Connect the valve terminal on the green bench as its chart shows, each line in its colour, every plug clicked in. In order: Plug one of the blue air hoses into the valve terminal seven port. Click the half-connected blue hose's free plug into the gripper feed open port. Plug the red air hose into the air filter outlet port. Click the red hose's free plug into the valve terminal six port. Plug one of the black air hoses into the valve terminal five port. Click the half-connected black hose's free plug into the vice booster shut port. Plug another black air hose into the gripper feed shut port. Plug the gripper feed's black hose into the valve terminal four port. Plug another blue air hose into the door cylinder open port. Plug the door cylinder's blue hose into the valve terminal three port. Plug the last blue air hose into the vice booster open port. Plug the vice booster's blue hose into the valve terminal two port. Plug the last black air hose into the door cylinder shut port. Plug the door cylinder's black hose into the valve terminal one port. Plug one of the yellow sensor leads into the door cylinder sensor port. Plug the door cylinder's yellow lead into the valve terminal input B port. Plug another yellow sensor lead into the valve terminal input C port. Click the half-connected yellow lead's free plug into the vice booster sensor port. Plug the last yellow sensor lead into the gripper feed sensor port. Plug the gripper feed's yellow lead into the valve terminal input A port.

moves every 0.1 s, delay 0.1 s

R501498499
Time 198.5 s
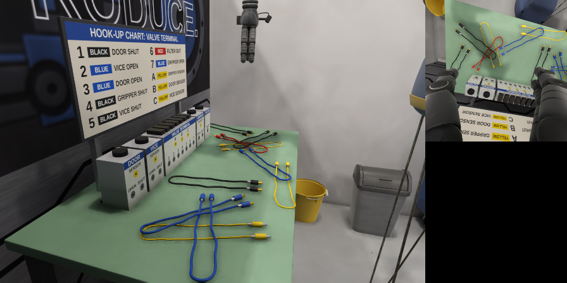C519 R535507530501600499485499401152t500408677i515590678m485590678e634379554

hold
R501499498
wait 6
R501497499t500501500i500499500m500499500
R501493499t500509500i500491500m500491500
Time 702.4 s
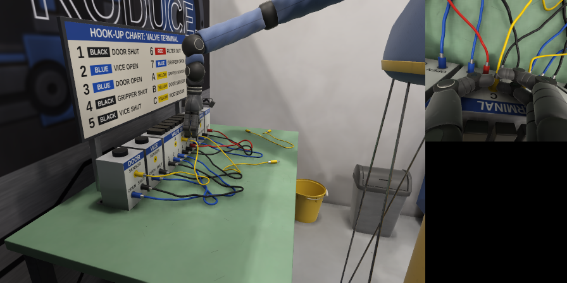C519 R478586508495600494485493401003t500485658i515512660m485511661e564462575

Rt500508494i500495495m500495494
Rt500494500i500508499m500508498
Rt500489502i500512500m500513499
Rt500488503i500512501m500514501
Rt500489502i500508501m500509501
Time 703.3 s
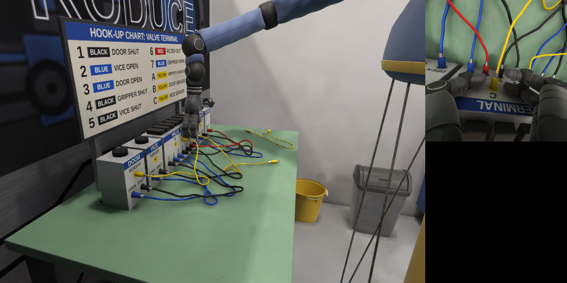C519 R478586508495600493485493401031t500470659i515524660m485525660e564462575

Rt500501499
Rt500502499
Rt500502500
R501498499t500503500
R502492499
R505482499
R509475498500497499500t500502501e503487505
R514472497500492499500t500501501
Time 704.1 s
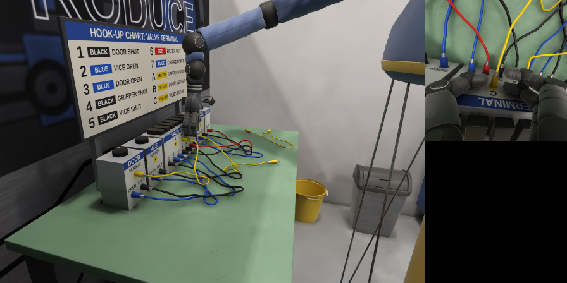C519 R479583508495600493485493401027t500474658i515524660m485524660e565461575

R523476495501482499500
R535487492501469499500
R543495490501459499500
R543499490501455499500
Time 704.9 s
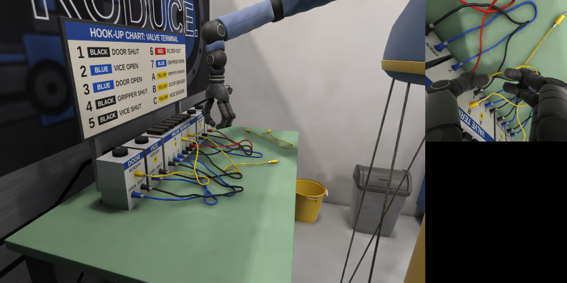C519 R505574502501600495572495430026t500475659i515524660m485524660e573454582

R533498492501453500500
R533498492501453500500e505497503
R533499492501452500500e505497503
R533499491501452500500e506498504
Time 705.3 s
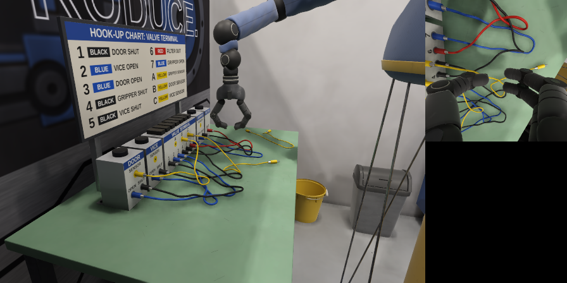C519 R517574500503600497599497483026t500475659i515524660m485524660e575453584

R533500491501453500500e507501504
R533500492500453501500e510500505
R534503492500452500500
R535505492500452500500
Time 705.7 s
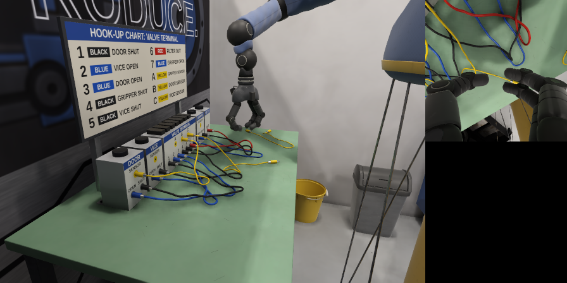C519 R533575496502600500581498559026t500475659i515524660m485524660e578453585

R535510492500453500500
R536515491500452500500e511506506
R535522491499453500500e510509503
R531528492499457500500e509511503
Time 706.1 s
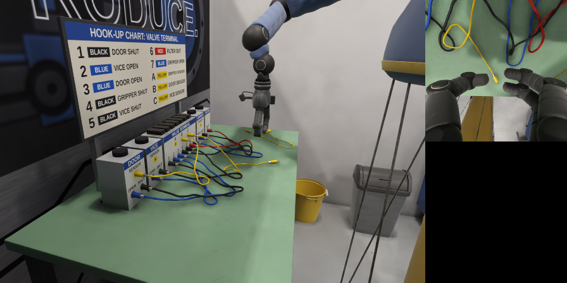C519 R545578493501600501532499595026t500475659i515524660m485524660e581455586

R527531494499464500500
R518528496499477501500
R512525497500488500500
R507520498500495500500
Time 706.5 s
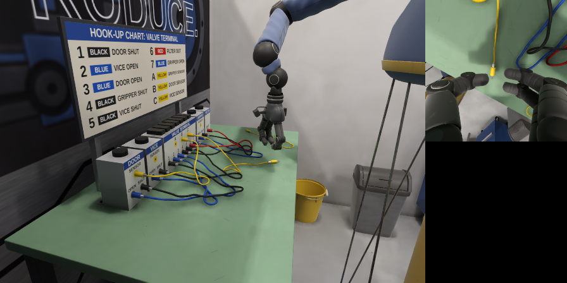C519 R558592490500600500473500596026t500475659i515524660m485524660e582461586

R503513499
R501505499
hold
hold
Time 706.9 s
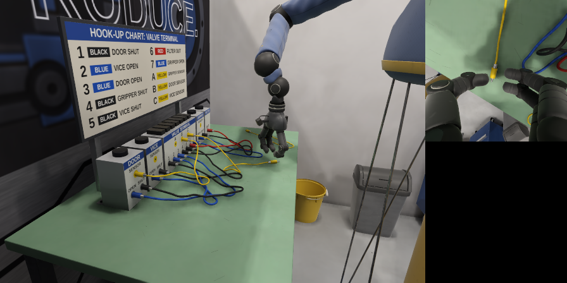C519 R559598490500600500468500595026t500475659i515524660m485524660e582464585

hold
R501499499
R501500499
R499505497500500499500
R498511494501500498500
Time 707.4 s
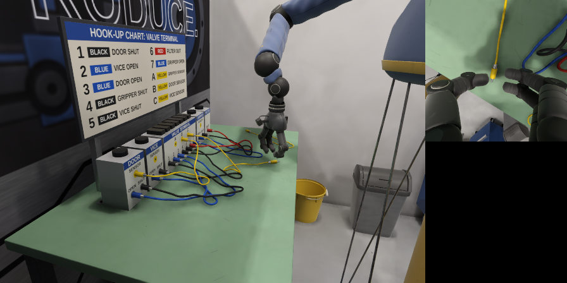C519 R559599490500600500468500595026t500475659i515524660m485524660e582465585

R497517494501500498500
R498518495501500498500
R500515497
R501510498
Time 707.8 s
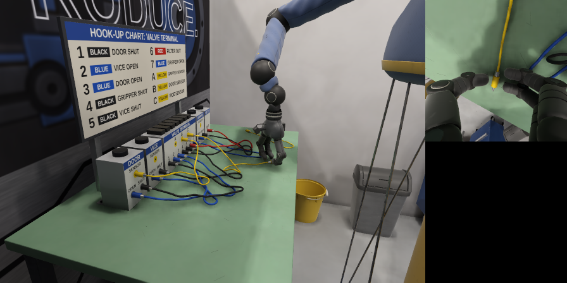C519 R557606488504600501468500595026t500475659i515524660m485524660e577469581

hold
Rt500499500
hold
R501500499i500501501
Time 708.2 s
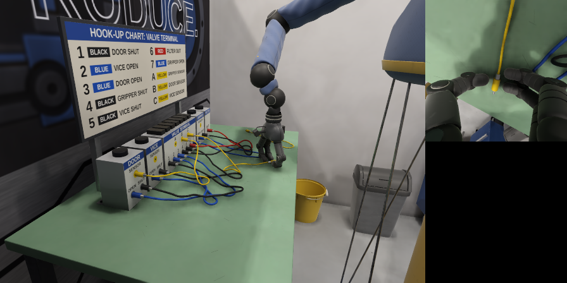C519 R558608488503600501468500595026t500475658i515523659m485524660e577470581

Rt500503501i500497501m500496501
R502500499t500504501i500496501
R503500500t500504500m500495500
Rt500504500i500495500m500495499
Ri500495500m500495499
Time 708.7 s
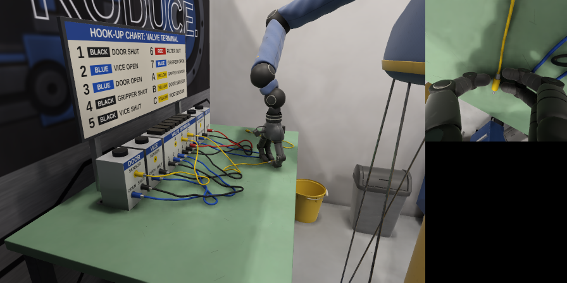C519 R558608488503600501468500595019t500479658i515520660m485520660e577470581

Rm500495500
Rt500503500i500496500m500495500
Ri500496501m500496501
Rt500504500i500496501m500495500
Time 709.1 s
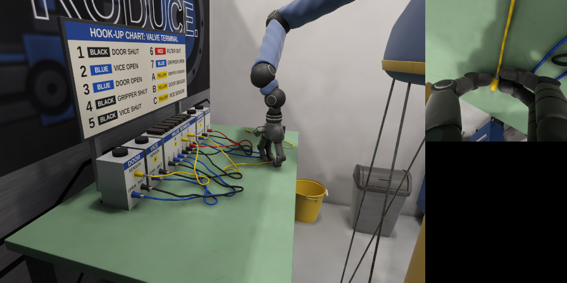C519 R558608488503600501468500595012t500481658i515515659m485515660e577470581

Rt500499501i500501501m500498500
Rt500507496i500494497m500493496
Rt500516491i500487493m500487492
Rt500522486i500482490m500482489
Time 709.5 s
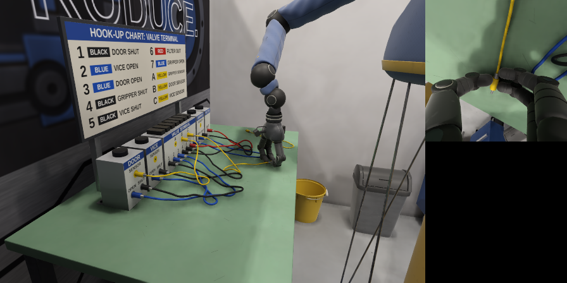C519 R558608488503600501468500595008t500482658i515514660m485512660e577470581

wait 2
Rm500482490
Ri500483491
R501495499
R501489499
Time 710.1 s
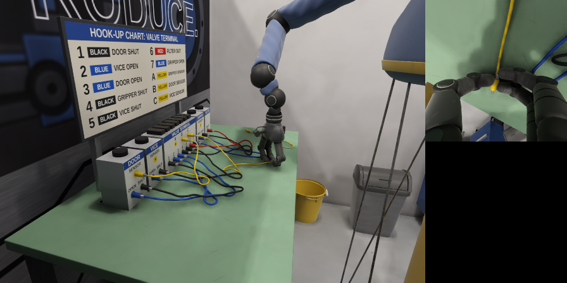C519 R558608488503600501468500595004t500485657i515512659m485511660e577470581

R501479499t500519488m500483490e503488505
R501471499t500516491i500486493m500485492e504483507
R501468498t500515491m500486492e504483507
R501472498t500518489i500485492m500484491
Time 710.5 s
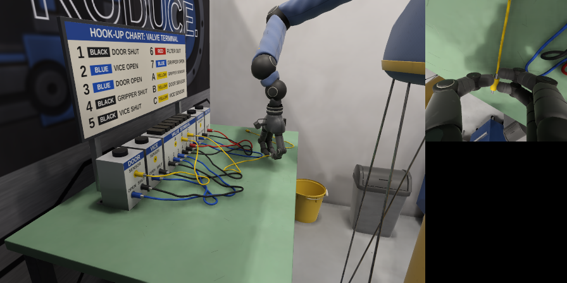C519 R558599489503600501468500595004t500485658i515512660m485511660e578466582

R501483499t500520487i500483490m500482489
R501493499t500521487i500482490m500481489
Rt500519488i500483491m500482490
Rt500516490i500485492m500485491
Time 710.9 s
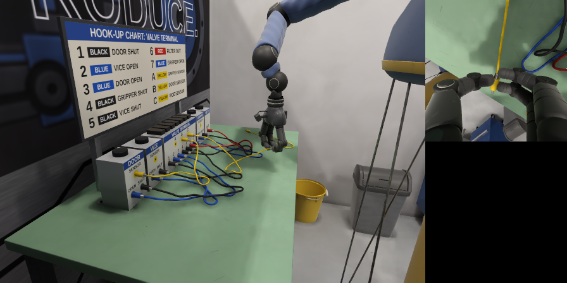C519 R558593488503600501468500595004t500485658i515512660m485511660e578463583

Rt500515491i500487493m500486492
hold
hold
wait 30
R496490495500506500500
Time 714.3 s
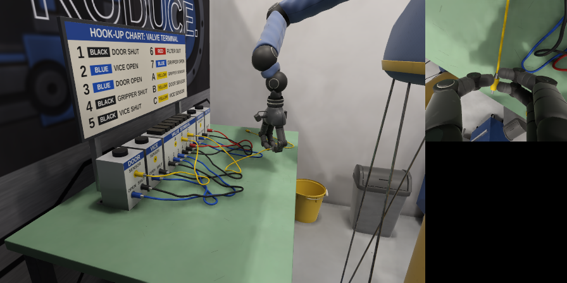C519 R558593488503600501468500595004t500485658i515512660m485511660e578463583

R490479490500514501500
R482468485500524501500t500516490i500486492m500485491
R477461480500533500500t500518489i500484491m500483491
R474462478500539500500t500520487i500482490m500481489e479486490
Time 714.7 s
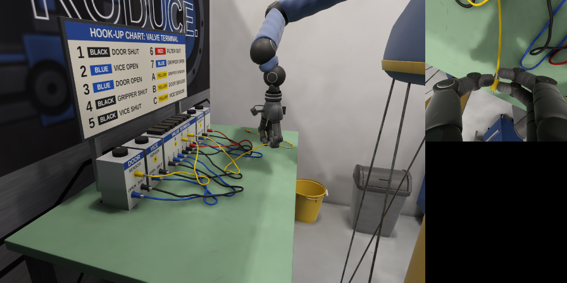C519 R554586485503600500488500599004t500485658i515512660m485511660e575461582

R472467477500542500500t500521486i500482489m500481488e478487489
R471474476500543500500e477491487
R470479474500544501500i500482489m500481488e476495485
R470486473500545501500e474498481
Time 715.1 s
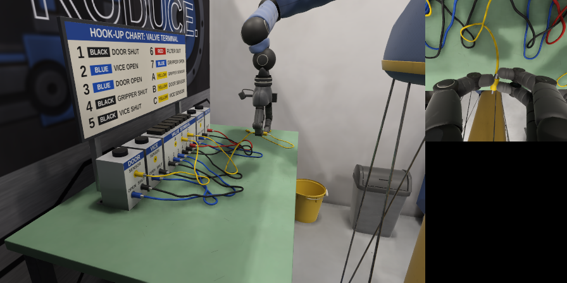C519 R542572476503600498545500589003t500485658i515512660m485511661e565456577

R469491473500546500500
R469494474500546500500
R470495474501546500500
R469496473501548501500e475504477
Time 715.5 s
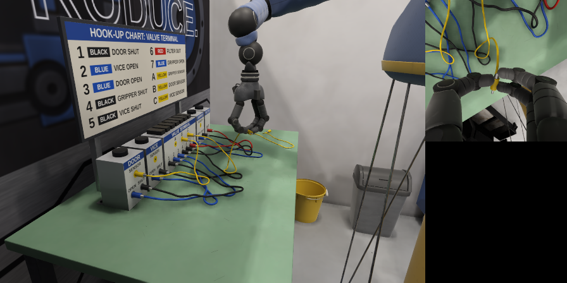C519 R528568466501600498591500542003t500485658i515512660m485511661e553456568

R469497474500548501500e478504477
R469497474500548501500e479503478
R467497474500548501500
R465499476500547500500
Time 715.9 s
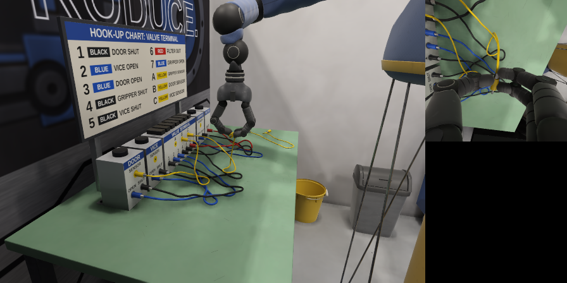C519 R514568455500600498596500473003t500485658i515512660m485511661e542458557

R463502479500548500500
R460504482501548500500e481501476
R459506485501545501500e476480473
R456507486500543501500e473464470
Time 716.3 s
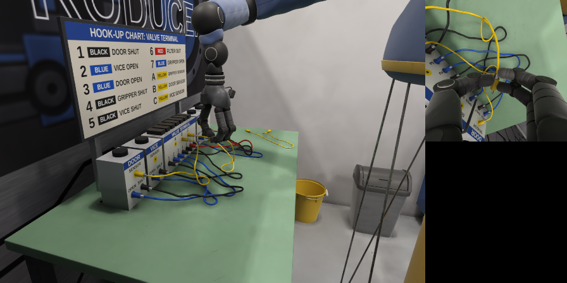C519 R500568447500600499563499422003t500485658i515512660m485511661e532460545

R451508486500542501500e477476471
R451509487500538501500e483498473
R458514490500528501500
R468520495500516501500
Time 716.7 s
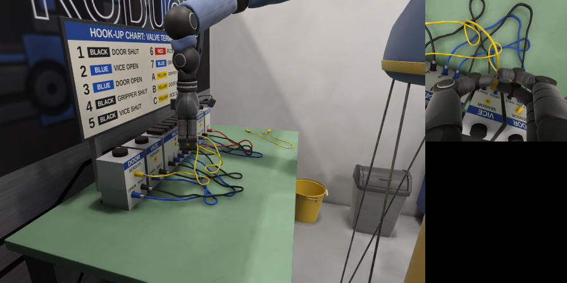C519 R478573441500600500498500400003t500485658i515512660m485511661e522451532

R477527500500507501500
R484527503
R487518504
R490508503
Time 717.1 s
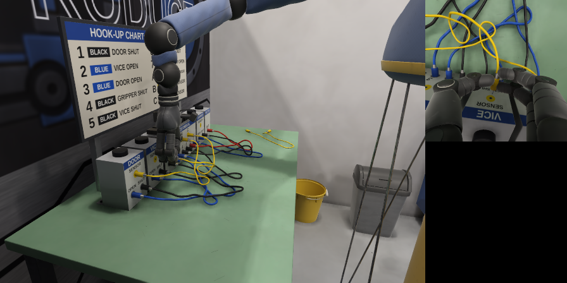C519 R466584441501600500483500401003t500485658i515512660m485511661e519458525

R495501501
Rt500517489i500485491m500484490
Rt500515491i500487493m500485492
hold
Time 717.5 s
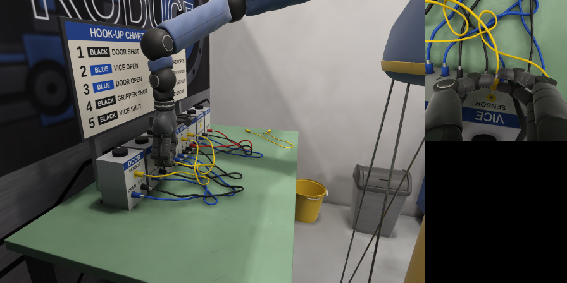C519 R463586442500600500483500401003t500485658i515512660m485511661e519459525

hold
hold
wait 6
R498496500
R496495501500501499500
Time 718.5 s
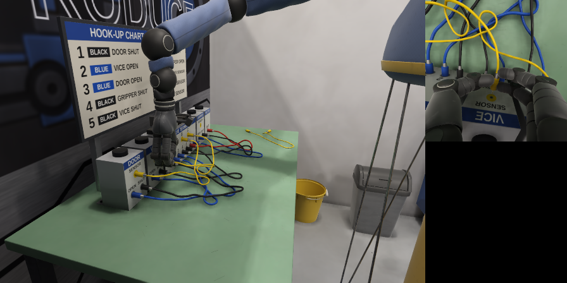C519 R463586442500600500484500401004t500485658i515512660m485511661e519459525

R497496500
R498499500500500500500
R498500500
R498501500
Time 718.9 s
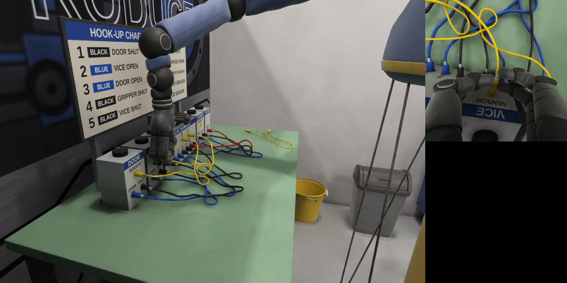C519 R461585442501600500483500401004t500485658i515512660m485511661e519459524

R498500500
R498498500
R497498501t500517490i500486492m500484491
R496498501t500519488i500484491m500482489
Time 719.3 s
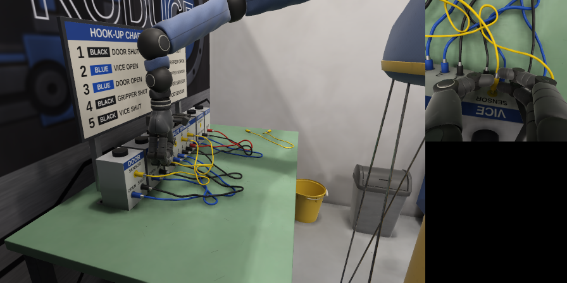C519 R460586443500600500483500401004t500485658i515511660m485511661e518459524

Rt500521486i500483489m500481488
R498498500t500522485i500482489m500480487
hold
hold
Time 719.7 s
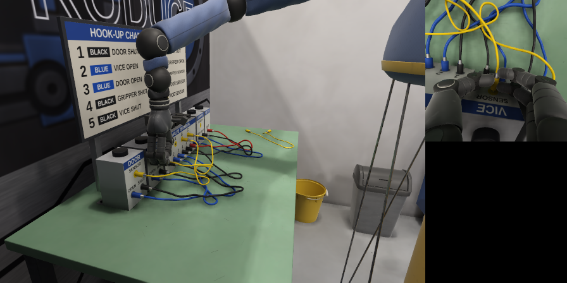C519 R459586443500600500483500401003t500485658i515511660m485511661e518459524

R496498500e498499496
R493498501e498498496
R491498502e498499496
R490498503
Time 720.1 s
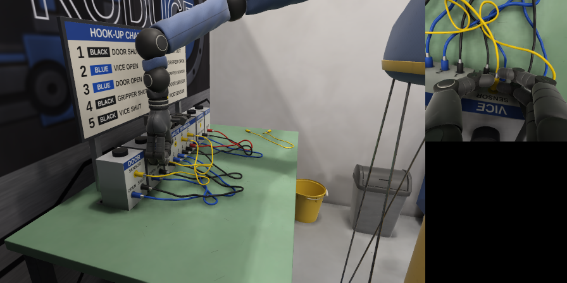C519 R458586443501600500483500401003t500485658i515511660m485511661e518459523

R489498503
R491499502
R491499502
R492499502
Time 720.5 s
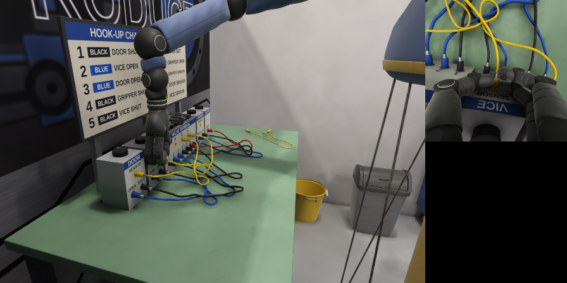C519 R457586444501600500483500401003t500485658i515511660m485511661e518459522

R496499501
R499499500
R500499500
hold
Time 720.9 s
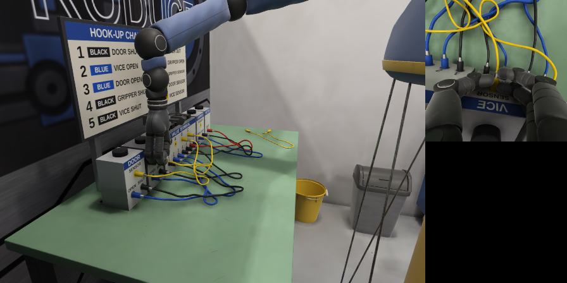C519 R457586444500600500483500401003t500485658i515511660m485511661e518459523

hold
Rt500519487i500485491m500483489
Rt500508494i500496495m500494494
Rt500494500i500508499m500508498
Rt500489500i500513500m500513499
R499498499t500488501i500513501m500513500
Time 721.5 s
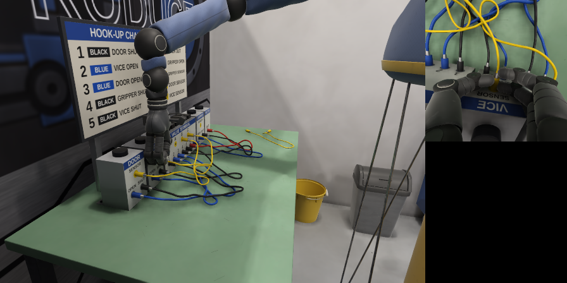C519 R457586444500600500483500401006t500485658i515513658m485513660e518459523

Rt500489501i500509502m500511501
Rt500493502i500503501m500507501
Rt500495501m500502501
Rt500498500i500499500m500498500
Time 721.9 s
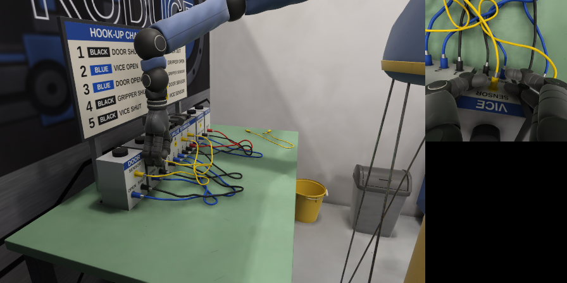C519 R457586443500600500483500402031t500472659i515525660m485527660e518459523

Rm500497500
Rt500501500
Rt500502500
R502492500t500502500m500499500
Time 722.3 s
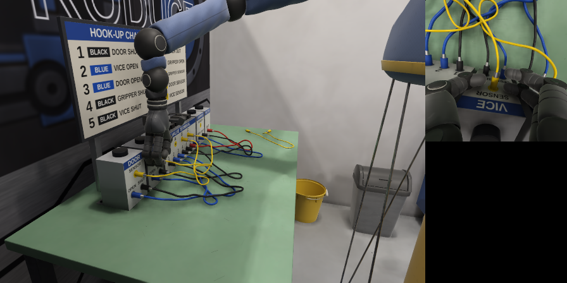C519 R457586443500600500483500402032t500470659i515524660m485525660e518459523

R504481499t500502500
R511472505500500500500t500502500
R522470516500502500500
R531477533500504499500e520487539
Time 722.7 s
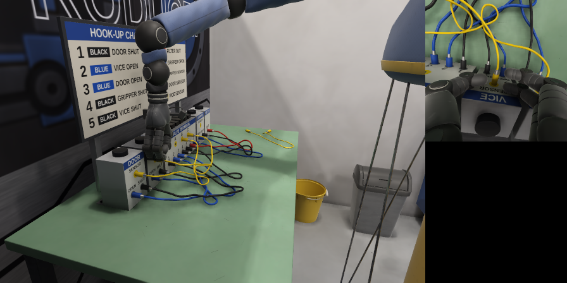C519 R459580444500600500482500402029t500473659i515524660m485524660e519455526

R536489550500505499500e529491549
R538498560500506499500e537496555
R538501563500507499500e542498556
R537500562500508499500e544499552
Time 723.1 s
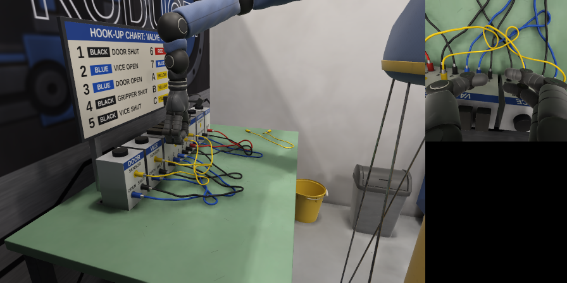C519 R473574463500600500476500403028t500474659i515524660m485524660e531451546

R537499561500509499500e547498550
R538499561500509499500e550497548
R538499562501509500500e552496545
R538499563501510500500e554495542
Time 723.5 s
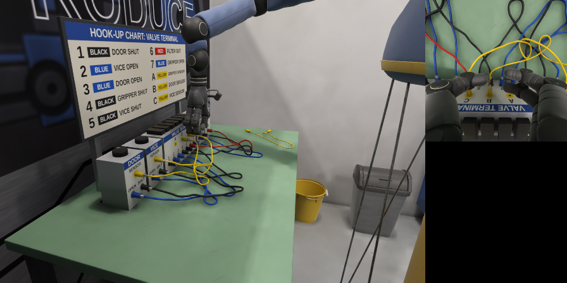C519 R488574489500600499464499407028t500474659i515524660m485524660e551449568

R537498562500510499500e556495539
R537498561500510499500e558495536
R537498561500510500500e559495532
R538499561500510500500e560493529
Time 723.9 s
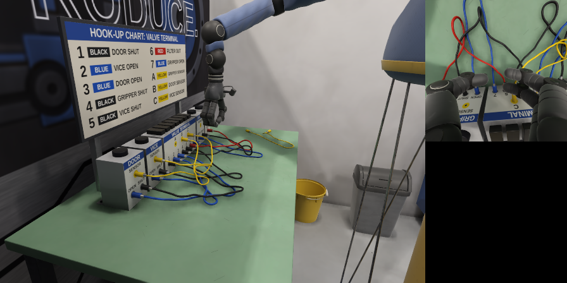C519 R502574512500600499453499412028t500474659i515524660m485524660e576447585

R537499561501510500500
R537498561501510500500
R537498561500510500500
R538498562500510499500
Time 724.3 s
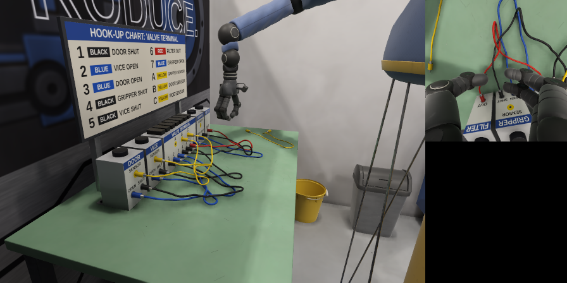C519 R517575538500600500440500420028t500474659i515524660m485524660e602444596

R538499562501509499500
R537502561501508500500
R537507560500508500500
R534516555500507500500
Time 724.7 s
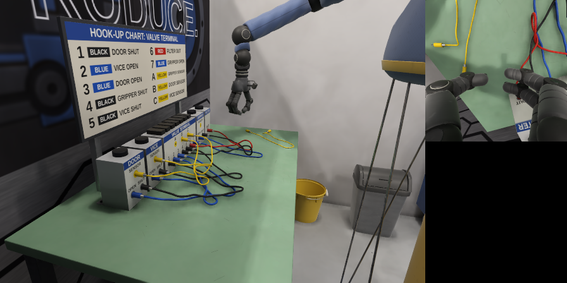C519 R533575565500600500430500429028t500474659i515524660m485524660e626440601

R530529549501506500500
R523536537501505500500
R516537526
R509532514501502501500
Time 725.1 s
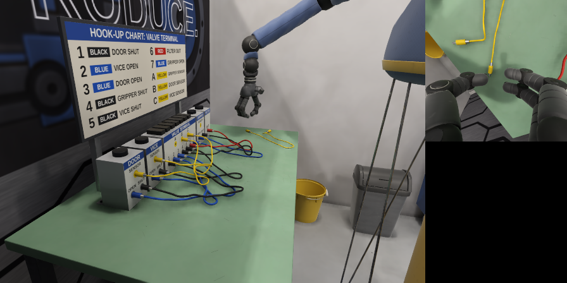C519 R548587589501600499422500437028t500474659i515524660m485524660e636439602

R506526506
R503515500
hold
hold
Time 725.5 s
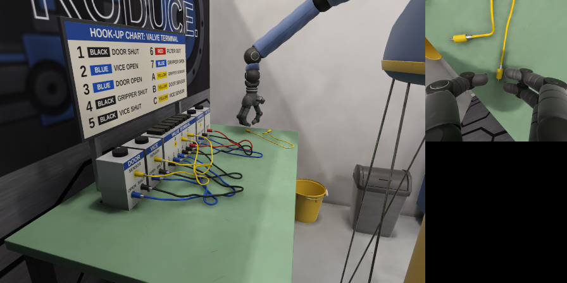C519 R550598593500600499421500438028t500474659i515524660m485524660e633440601

R501498499
hold
hold
hold
